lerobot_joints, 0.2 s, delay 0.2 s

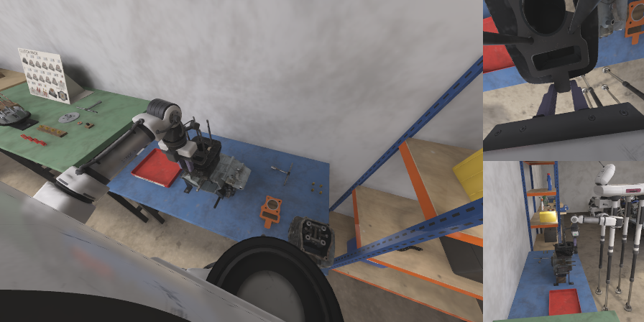R joints -110 93 82 116 -95 -96 -8, 509 349 328, 0 1 -100, 3 -100 -1, 27. Torso joints 666. Base. Head 21 50. Camera 242 28 793, 60 23 -77, 36 -93 0
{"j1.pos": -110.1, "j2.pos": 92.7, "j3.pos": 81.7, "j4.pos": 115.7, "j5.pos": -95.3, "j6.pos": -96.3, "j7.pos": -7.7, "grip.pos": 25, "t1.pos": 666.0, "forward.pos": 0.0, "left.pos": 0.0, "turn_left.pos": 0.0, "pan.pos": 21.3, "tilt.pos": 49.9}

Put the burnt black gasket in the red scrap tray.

{"j1.pos": -109.6, "j2.pos": 95.6, "j3.pos": 78.0, "j4.pos": 114.3, "j5.pos": -99.3, "j6.pos": -98.6, "j7.pos": -7.4, "grip.pos": 0, "t1.pos": 666.5, "forward.pos": -0.1, "left.pos": 0.1, "turn_left.pos": 0.0, "pan.pos": 21.4, "tilt.pos": 49.9}
